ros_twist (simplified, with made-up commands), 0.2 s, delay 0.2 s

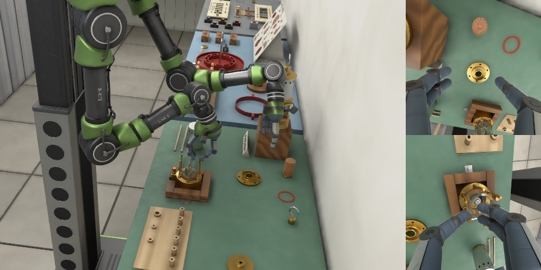R 360 -50 995, -21 -3 -98, -98 2 21, 14, tips 0 -16 145, 12 15 146, -12 14 147. L 609 80 1022, 0 0 -100, 19 -98 0, 74, tips 0 46 145, 12 -45 147, -12 -45 146. Base. Camera 421 -1333 1901, -3 84 -54, 99 9 8

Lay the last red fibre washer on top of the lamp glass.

right_twist: {linear: {x: 0.067, y: 0.007, z: 0.037}, angular: {x: 0.02, y: -0.06, z: 0.04}}
right_gripper: {position: 0.051}
right_thumb: {thumb_x: 0.000, thumb_y: -0.081, thumb_z: 0.000}
right_index: {index_x: 0.000, index_y: 0.084, index_z: 0.000}
right_middle: {middle_x: 0.000, middle_y: 0.085, middle_z: 0.000}
left_twist: {linear: {x: -0.092, y: 0.012, z: -0.004}, angular: {x: 0.00, y: 0.00, z: 0.00}}
left_gripper: {position: 0.075}
left_thumb: {thumb_x: 0.000, thumb_y: 0.000, thumb_z: 0.000}
left_index: {index_x: 0.000, index_y: 0.000, index_z: 0.000}
left_middle: {middle_x: 0.000, middle_y: 0.000, middle_z: 0.000}
cmd_vel: {linear: {x: 0.000, y: 0.000}, angular: {z: 0.00}}
